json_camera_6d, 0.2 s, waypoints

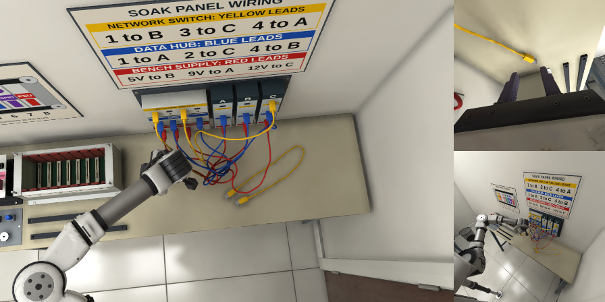R -218 71 1131, -43 16 89, -11 97 -23, 43. Base. Camera 1189, 0 -25 -97
{"arm": {"position": [-0.218, 0.071, 1.131], "rotation": [0.893, 0.201, 0.402, -0.115, 0.966, -0.230], "gripper": 0.043}, "base": [0.000, 0.000, 0.000]}

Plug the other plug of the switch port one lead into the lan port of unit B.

{"arm": {"position": [-0.221, 0.074, 1.149], "rotation": [0.891, 0.195, 0.410, -0.097, 0.964, -0.248], "gripper": 0.043}, "base": [0.000, 0.000, 0.000]}
